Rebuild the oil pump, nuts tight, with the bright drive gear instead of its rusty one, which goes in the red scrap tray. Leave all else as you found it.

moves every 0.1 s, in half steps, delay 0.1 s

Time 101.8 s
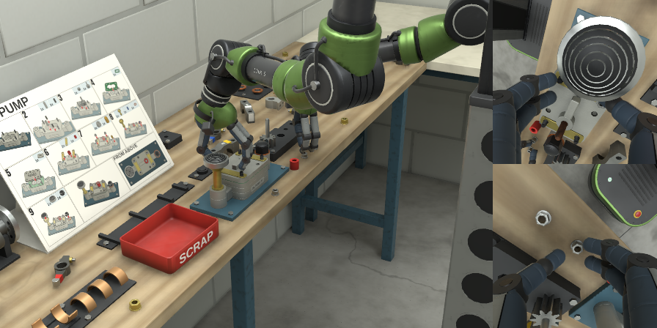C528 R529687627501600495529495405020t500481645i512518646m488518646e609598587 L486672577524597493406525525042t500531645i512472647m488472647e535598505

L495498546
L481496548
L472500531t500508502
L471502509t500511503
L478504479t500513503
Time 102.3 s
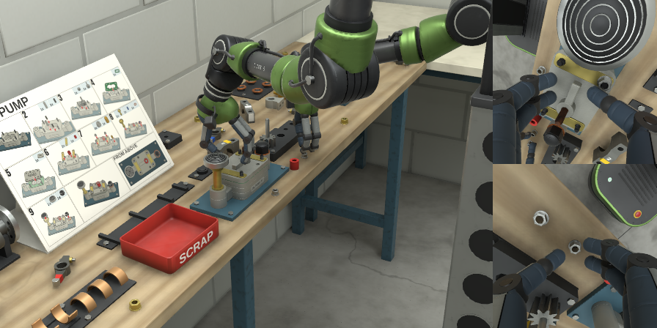C528 R529687627501600496529495405020t500481645i512518646m488518646e609598587 L485671584523597494406524525033t500522643i512472647m488472647e532597511

L490504459t500511503
L505500450t500505501
L519496456t500501500
L527498475t500498500
L528498497t500496499
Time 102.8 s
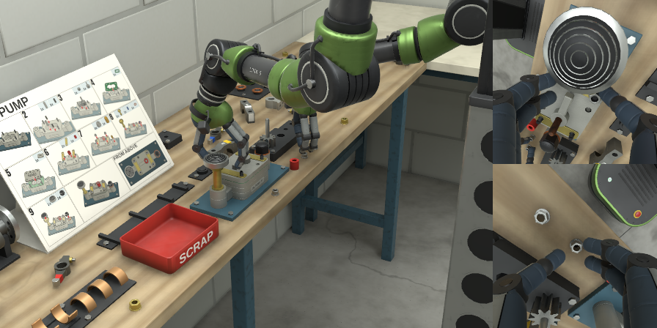C528 R528687626501600496529495405020t500481645i512518646m488518646e609598586 L484672577524597494406525525047t500536647i512472647m488472647e535598505

L520498522t500494499
L510498539t500494499
L497498548
L486498551t500501500
L486500537t500505501
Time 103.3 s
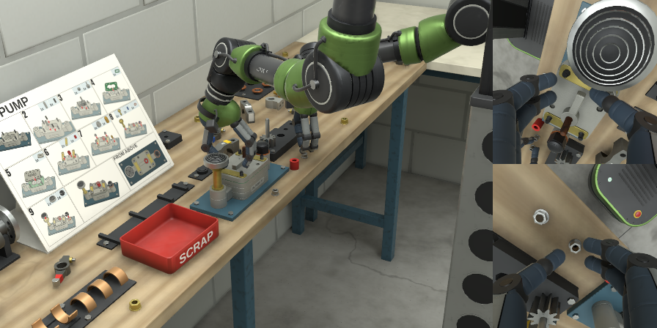C528 R528686626501600496530496405020t500481645i512518646m488518646e609598587 L487672580524597493406525525035t500524644i512472647m488472647e534598507

Lt500508502
Lt500508502
Lt500503501
hold
Lt500499500
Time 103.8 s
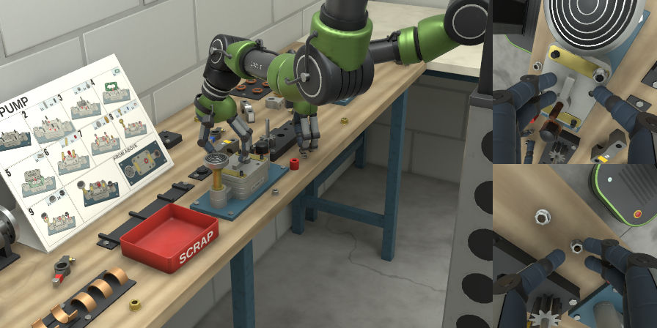C528 R528687627501600495529495405020t500481645i512518646m488518646e609598587 L485672585524597493406525525041t500530646i512472647m488472647e532597511

hold
hold
L491500493
L482500482
L483500468
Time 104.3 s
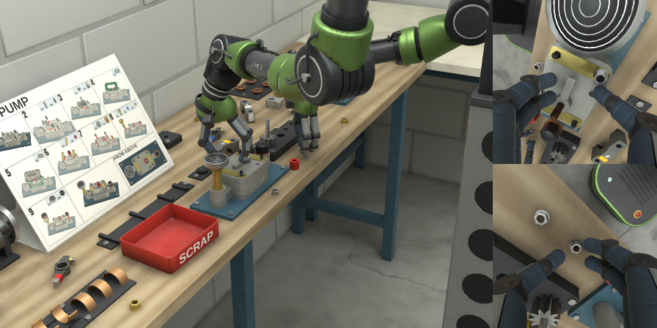C528 R529687627501600495529495405020t500481645i512518646m488518646e609598587 L485672585524597493406525525040t500529646i512472647m488472647e532597511

L493500457
L507502451t500499499
L521502454
L531502471
L533500494t500493499
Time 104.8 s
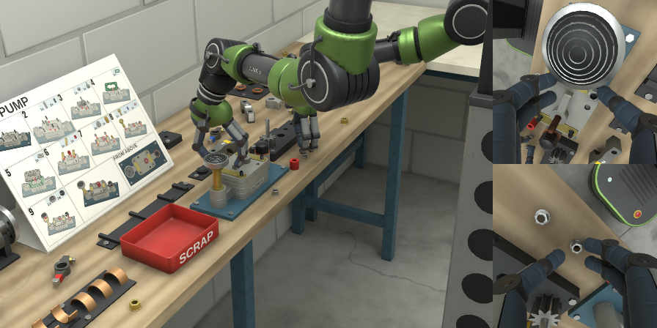C528 R528687627501600495529495405020t500481645i512518646m488518646e609598587 L484672578523597494406524525044t500533646i512472647m488472647e535598505

L524498521
L510498537t500498500
L491498543t500501500
L480498540t500504501
L473500523t500507502
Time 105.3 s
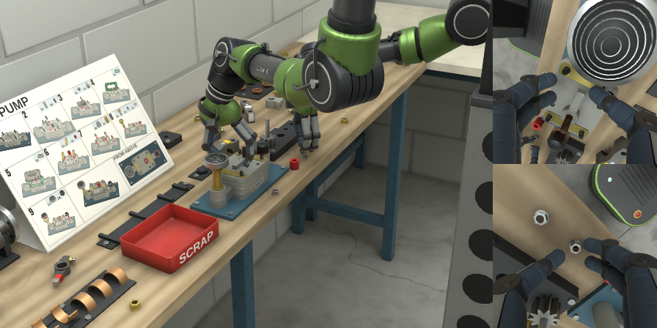C528 R529687627501600496529495405020t500481645i512518646m488518646e609598587 L487672582524597493406525525033t500522644i512472647m488472647e533597509

L472500503t500510502
L478498478t500512502
L491502457t500512502
L506502448
L519504452t500505501
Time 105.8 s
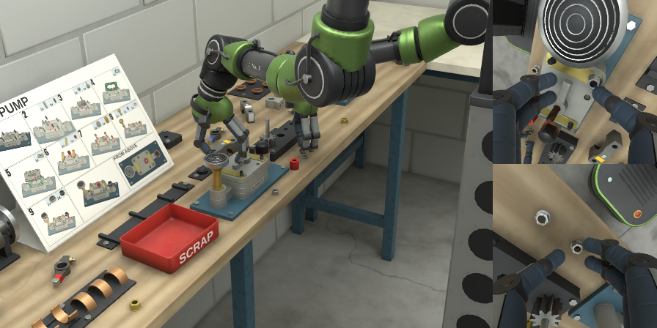C528 R529687627501600495529495405020t500481645i512518646m488518646e609598587 L483671583523597494406524526042t500531645i512472647m488472647e532597510

L527502471t500499500
L529498495t500497500
L522498521t500495500
L510498537t500494499
L495498548t500494499
